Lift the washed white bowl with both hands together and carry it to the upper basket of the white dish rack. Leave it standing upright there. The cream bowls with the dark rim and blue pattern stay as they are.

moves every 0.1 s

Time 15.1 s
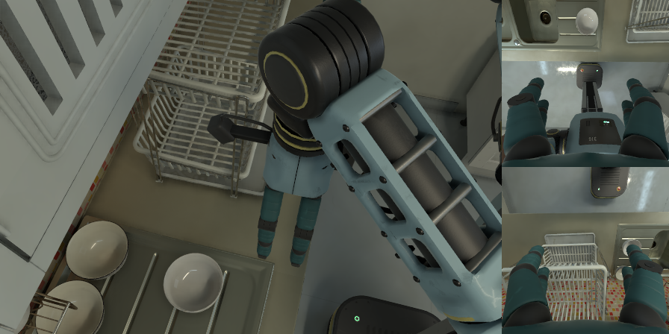C558 R537620393500600500474500404112t519434631i519566631m481566631r481434631e607597397 L512609306500600500526500597112t519566631i519434631m481434631r481566631e557592256

R501499498t500501500i500499500m500499500r500501500 L501500498t500499500i500501500m500501500r500499500
R503504499t500512500i500488500m500488500r500512500 L500502497t500488500i500512500m500512500r500488500
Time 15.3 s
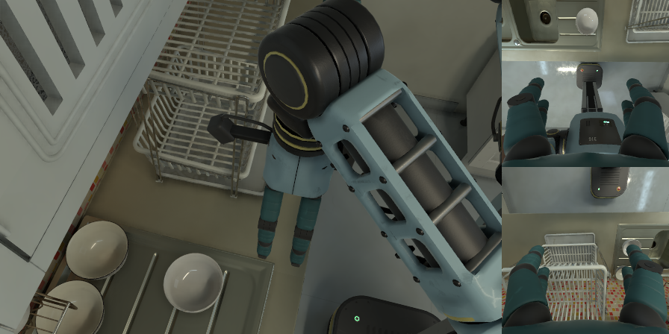C558 R537620393500600500474500404112t519435631i519565631m481565631r481435631e607597397 L512609306500600500526500597112t519565631i519435631m481435631r481565631e557592256

R506512499 L499506497501500501500
R511526500500500501500t500511500i500489500m500489500r500511500 L496512495502501502500t500489500i500511500m500511500r500489500
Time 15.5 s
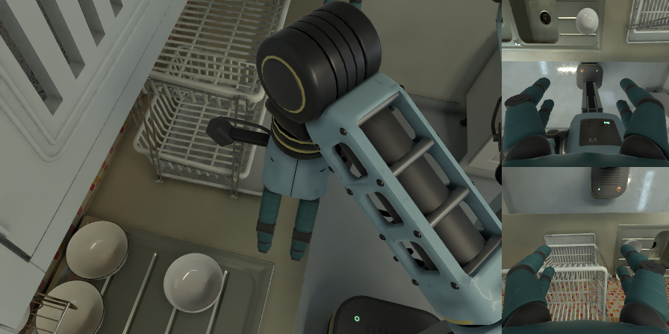C558 R538622393500600500474500404094t519445631i519556632m481556632r481444632e608597398 L511611306500600500526500597095t519555631i519444631m481444631r481556631e557592256

R517541500500500502500t500511499i500490499m500490499r500510499 L493518494503501503500t500489500i500511500m500511500r500489500
R522553501500501503500t500511500i500490500m500490500r500510500 L490525491504502503500t500489500i500511500m500511500r500489500e492500469
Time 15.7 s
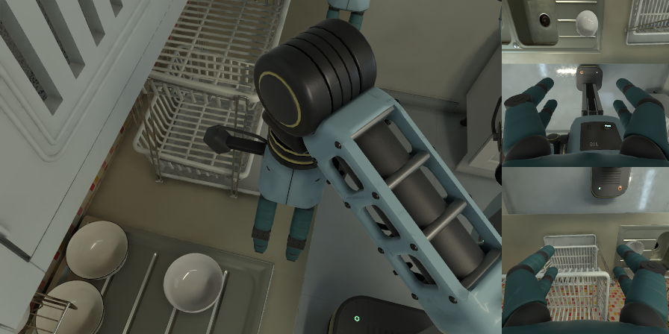C558 R541629394499600500474500404083t519451631i519550631m481550631r481450631e611599401 L510614305498600502527499596083t519549631i519449632m481449632r481551631e557591252

R525561501499501503500t500511500i500489500m500489500r500511500e533531534 L487532490506502504500t500489500i500511500m500511500r500489500e490502463
R526565502499501503500t500512500i500489500m500489500r500511500e532538534 L485537489507503505500t500489500i500511500m500511500r500489500e490505459
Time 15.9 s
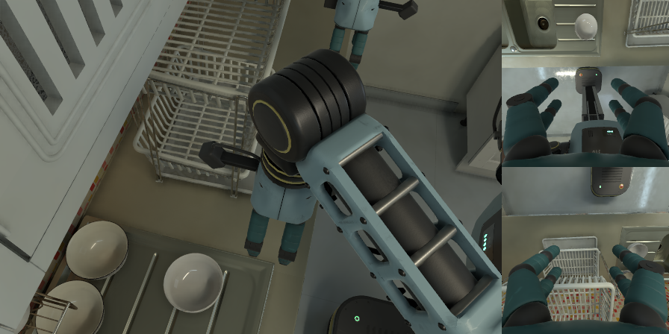C558 R545639394497600500473499404070t519458631i519544631m481544631r481456631e617603407 L508619303496600505528496596070t519542631i519456631m481456631r481544631e555591247

R526566502499501503500t500512500i500489500m500489500r500511500 L483540488508503507500t500489500i500511500m500511500r500489500e488509458
R527567502499501503500t500512500i500489500m500489500r500511500 L482541487508504507500t500489500i500511500m500511500r500489500e487513458
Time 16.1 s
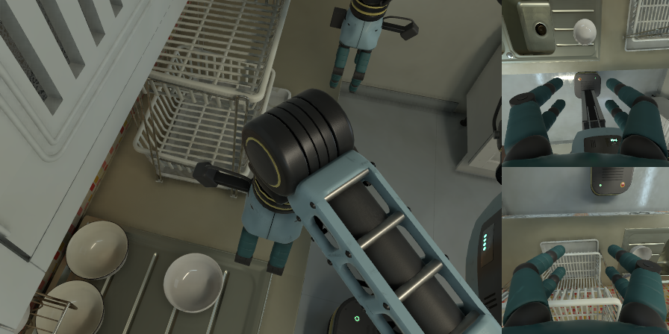C558 R548650395495600500472498404056t519466631i519538631m481538631r481462631e622610412 L504626302493599509530494595057t519535631i519462632m481462632r481538632e554592240

R527567501499501504500t500512500i500488500m500488500r500512500 L482541487509504508500t500488500i500512500m500511500r500488500
R527567500499501504500t500505500i500488500m500488500r500512500 L483541487510504508500t500495500i500512500m500512500r500488500
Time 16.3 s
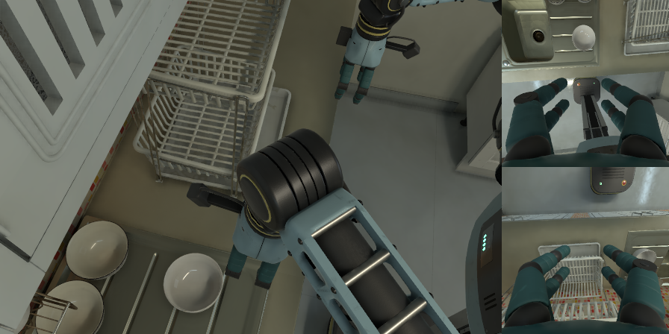C558 R553661396493600499471497404042t519473631i519531632m481531632r481469632e628619417 L501632300489598514533490594043t519528632i519469632m481468632r481531632e551594233

R527568500499500504500t500505500i500495500m500495500r500505500 L483542487510504508500t500494499i500505499m500505499r500495499e488520460
R526568499499500504500t500501500i500498500m500498500r500502500 L483542487510505509500i500505499m500506499r500495499e488523461
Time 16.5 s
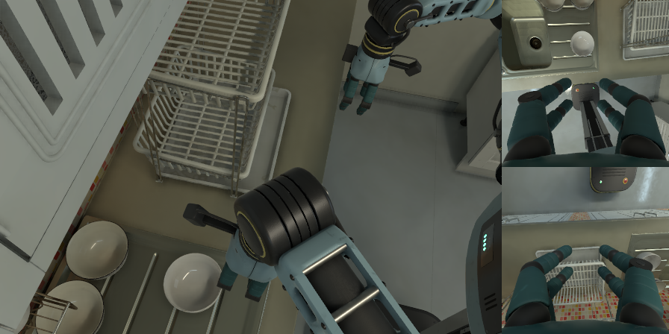C558 R557672396490599499471496404036t519475631i519527632m481527632r481473632e632630421 L498639299485597520535487593037t519526631i519473631m481473631r481527631e550597227

R523568497499501504500t500506498i500494498m500494498r500506498 L482542487510505509500t500494499i500506499m500506499r500494499
R520569495499501504500t500501499i500498499m500498499r500502499e519596496 L482542487511505509500t500500501i500501500m500501500r500499500
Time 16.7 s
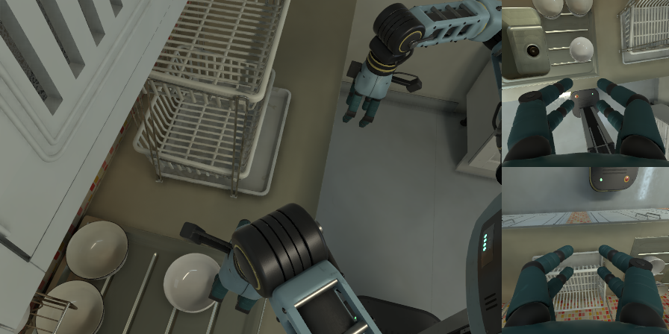C558 R560683396487599498471494404032t519477630i519525631m481525631r481475631e636645423 L495646297481595525539483591031t519523631i519476631m481476631r481524631e548601221

R517569492500501504500t500504499i500493498m500493498r500507498 L482542487511505509500t500496500i500507499m500507499r500493499
R512569487500502504500t500498501i500500501m500500501r500500501 L482542487511505509500t500501500i500500501m500500501r500500501
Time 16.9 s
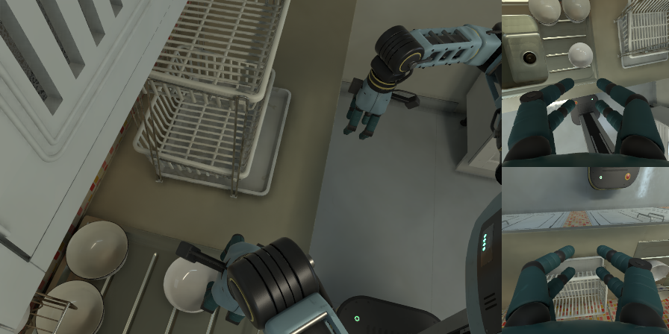C558 R562695395485599497471493405028t519478630i519523630m481523630r481477630e639661421 L492653295477592532542480589028t519522631i519478631m481478631r481522631e547605215

R505567481500502505500i500500501m500500501r500500501 L483542487511505509500i500499500m500499500r500501500e493531469
R493559473500501505500 L483542488511504509500t500502500e493534471
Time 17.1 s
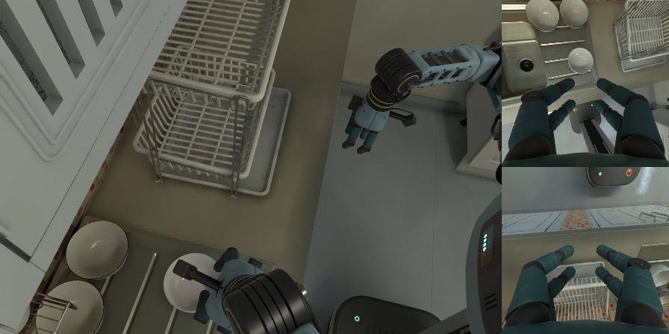C558 R563705392482598497470492405031t519476631i519524631m481524631r481476631e642669418 L489659294474589538545477586030t519523631i519477631m481477631r481523631e546609210

R482549466500501505500e485494506 L484540489511504509500
R471537463499502504500e466506506 L483540490510504509500
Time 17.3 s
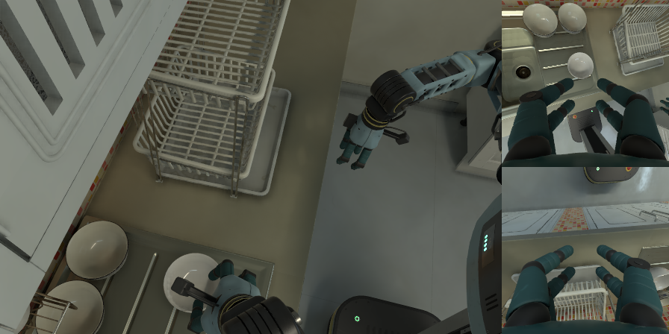C558 R560713386480598498470491405032t519476631i519524631m481524631r481476631e641669418 L486666292470585544548474583032t519524631i519476631m481476631r481524631e545615206

R462524459499502505500e451536493 L483540491510505509500e496536478
R453513456499501505500 L483542492511505509500
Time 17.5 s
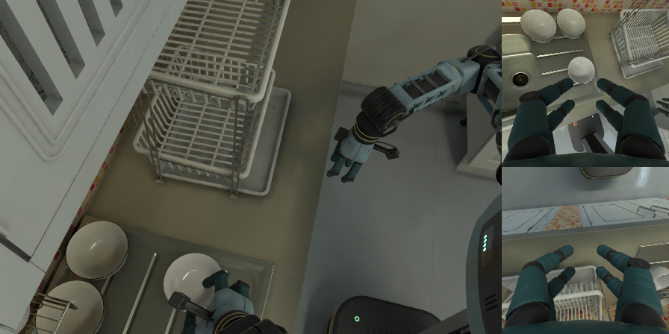C558 R553718380478597497469490406032t519476631i519524631m481524631r481476631e635673418 L483672291468581549552472581032t519524631i519476631m481476631r481524631e544620202

R448504452499500505500 L483543493511505509500
R444500451500500505500 L482544493511504509500
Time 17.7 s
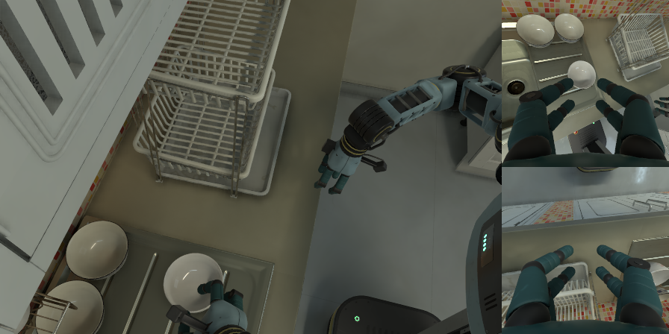C558 R545718373475597496469488406032t519476631i519524631m481524631r481476631e624683414 L480679291466576555556469577032t519524631i519476631m481476631r481524631e544626199

R443499452500501505500 L482544494511504509500
R442499454500501506500 L483544495511504509500
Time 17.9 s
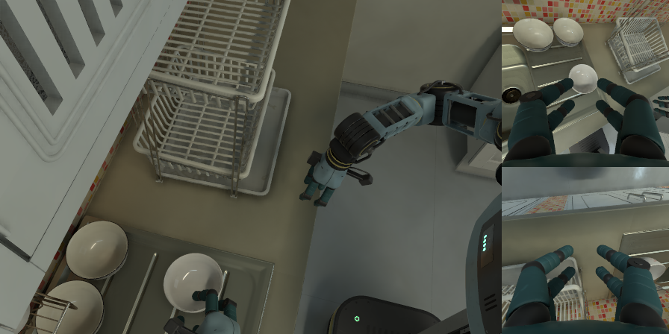C558 R535718365473596497469488406032t519476631i519524631m481524631r481476631e613690408 L476686290463571560559468574032t519524631i519476631m481476631r481524631e543631198

R441500457499501506500 L483544497510504510500
R440500460499501505500 L483544500510504509500
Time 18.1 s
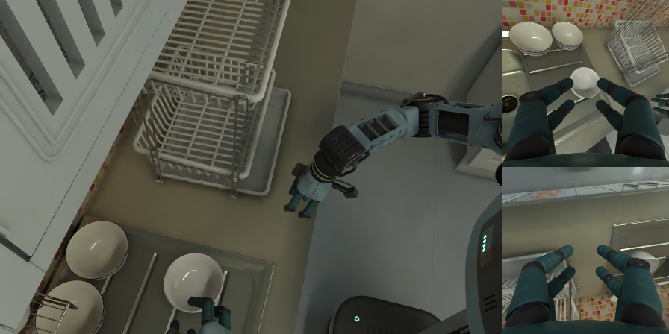C558 R526719358470595496469486406032t519476631i519524631m481524631r481476631e603693402 L473693289462565565563467571032t519524631i519476631m481476631r481524631e542636197

R439501462499501505500 L483544502510504509500
R438501465500501505500 L483544505509504508500
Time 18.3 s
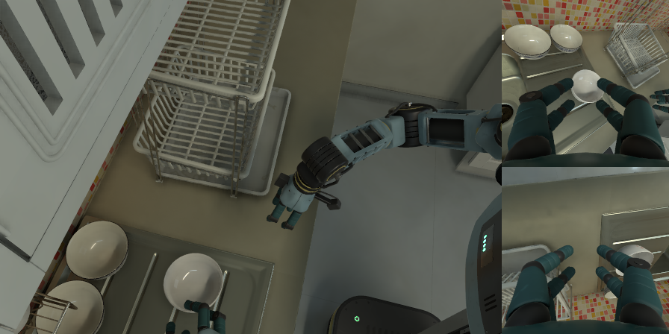C558 R515719352468595496468485406032t519476631i519524631m481524631r481476631e594694396 L470700290461560570566466567032t519524631i519476631m481476631r481524631e541641197

R437502467500501505500 L483544507509504508500
R436502469500501505500 L484543509508503507500
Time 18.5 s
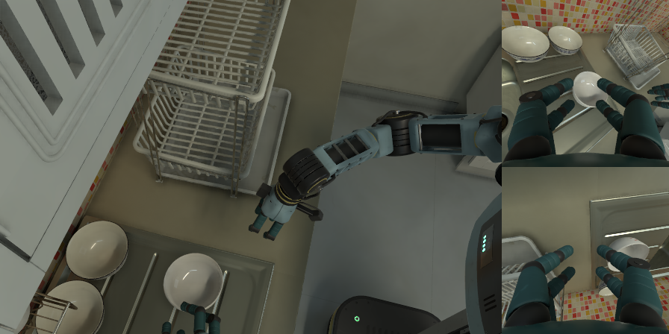C558 R505719346466594496468485406032t519476631i519524631m481524631r481476631e586693390 L467707291460555573569465564032t519524631i519476631m481476631r481524631e539648198

R436503470499501505500 L485542511508503507500
R437505472499501505500 L487539512507502506500
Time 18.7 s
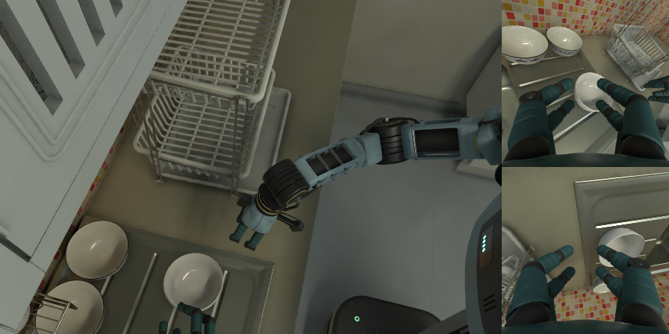C558 R494720341464593496468484407032t519476631i519524631m481524631r481476631e579691383 L465714293460551576571465561032t519524631i519476631m481476631r481524631e539657200

R442512475499501504500 L489534513507502505500
R451518481 L492527512505501504500
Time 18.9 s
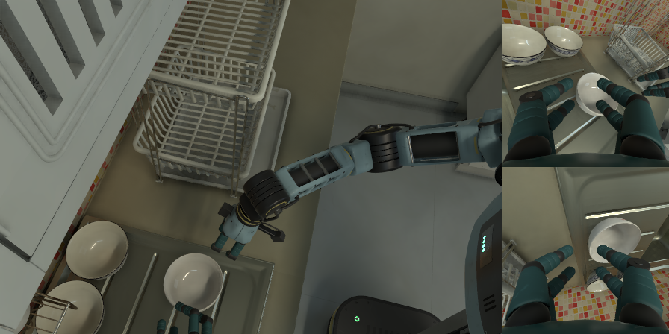C558 R485722337462593496468483407032t519476631i519524631m481524631r481476631e573688376 L463720295459547578573465559032t519524631i519476631m481476631r481524631e539665203

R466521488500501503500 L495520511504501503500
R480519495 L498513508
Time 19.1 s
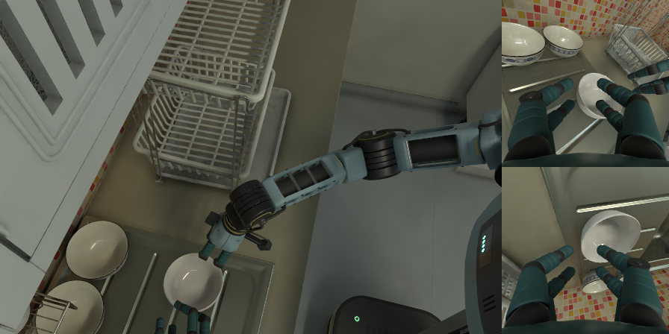C558 R479725334461592496468483407032t519476631i519524631m481524631r481476631e569686371 L462723296459545579574465558032t519524631i519476631m481476631r481524631e539671205

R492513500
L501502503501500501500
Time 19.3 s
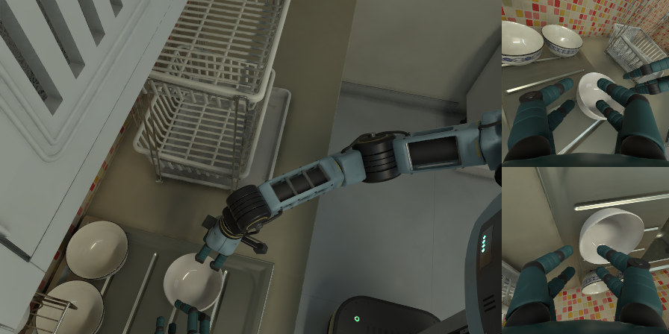C558 R477728334461592496468483407032t519476631i519524631m481524631r481476631e568686369 L461724297459544580574465557032t519524631i519476631m481476631r481524631e539673207

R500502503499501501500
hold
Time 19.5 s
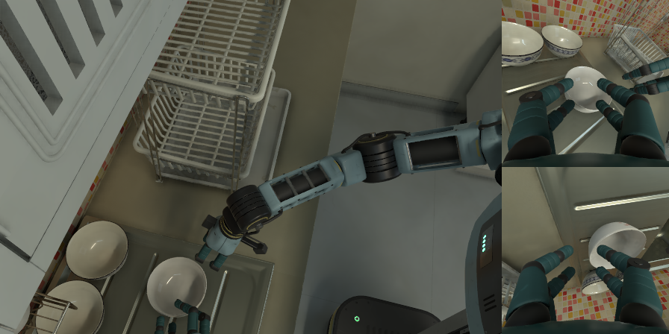C558 R477728334460592496468482407032t519476631i519524631m481524631r481476631e569686369 L461724297459544580574465557032t519524631i519476631m481476631r481524631e539674207

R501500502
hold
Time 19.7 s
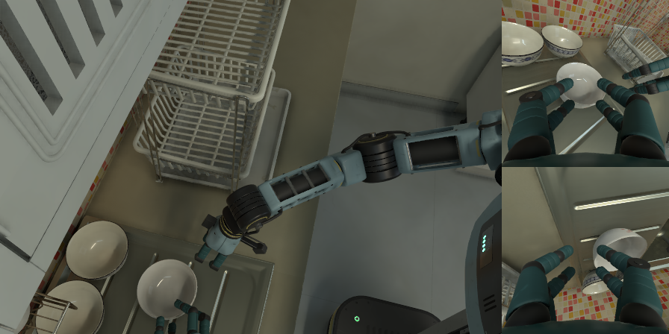C558 R477728334460592496468482407032t519476631i519524631m481524631r481476631e569686369 L461724297459544580574465557032t519524631i519476631m481476631r481524631e540674207

hold
R497499500499500501500 L498498500
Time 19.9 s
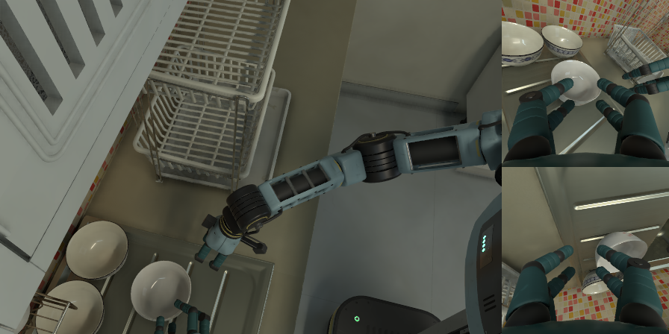C558 R477728334460592496468482407032t519476631i519524631m481524631r481476631e569686369 L461724297459544580574465557032t519524631i519476631m481476631r481524631e540674207

R490500499498500504500 L491498498
R480501497495501508500 L479498494500499501500
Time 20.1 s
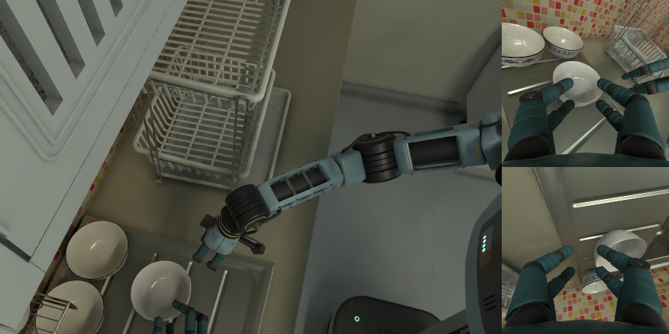C558 R475728334458591495468480407032t519476631i519524631m481524631r481476631e568686369 L460724297459543580574465557032t519524631i519476631m481476631r481524631e539674207

R471503495491502513500 L467499491500498502500
R467512494489503515500 L461508495500498503500
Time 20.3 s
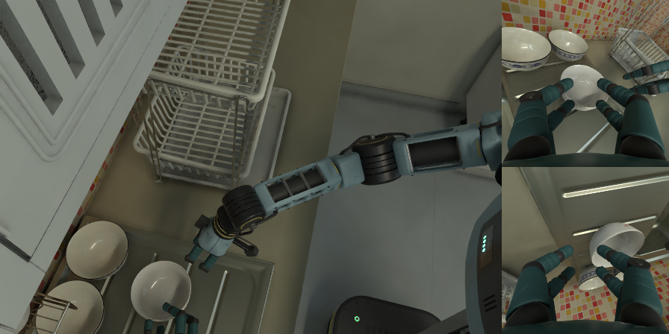C558 R470729333452587491468473409032t519476631i519524631m481524631r481476631e568685367 L454724295458543580574466558032t519524631i519476631m481476631r481524631e538675210

R468524494489503516500t500501500i500498500m500498500r500502500 L463521506500498503500t500499500i500501500m500501500
R473534495492502513500t500505500i500494500m500494500r500506500 L471530515t500495500i500504500m500504500r500496500
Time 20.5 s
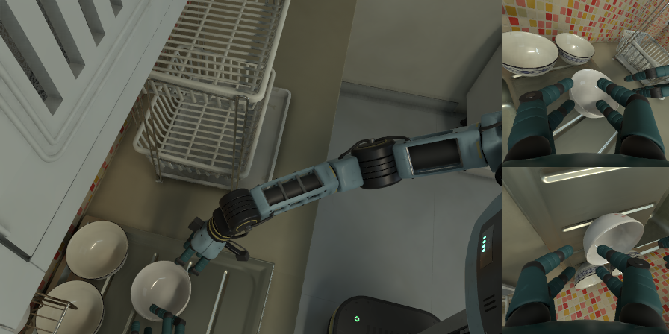C558 R464733332445583487469465411030t519476631i519523631m481523631r481477631e568686365 L447728296457542580574467558031t519523631i519476631m481476631r481524631e537678217

R480538496 L481533519500498502500
R486534497t500505500i500494500m500494500r500506500 L489528518t500495500i500504500m500504500r500496500
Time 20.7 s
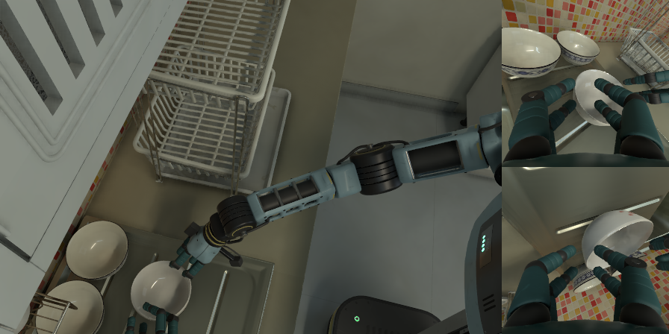C558 R461739331442580485471462412023t519480631i519519631m481519631r481481631e567685361 L444733299456542580574467558025t519520631i519479631m481479631r481521631e535682226

R492526498499500502500t500505500i500494500m500494500r500506500 L495522514t500495500i500504500m500504500r500496500
R496517499t500505500i500500499m500494500r500506500 L498514510500499500500t500496500i500504500m500504500r500496500
